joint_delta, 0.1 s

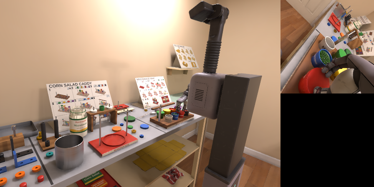R joints 117 106 51 130 -73 -61 -58, 312 -232 936, 1 0 -100, 26 97 1, 30, tips 12 18 104, 19 60 105, 5 60 105, -8 34 56. Torso joints 813. Base. Camera -291 806 1317, 69 -68 -23, -69 -72 6

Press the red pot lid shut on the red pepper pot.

R504503510498507482502501t501500501i500501501m500501501r500500500 T498 B500500500
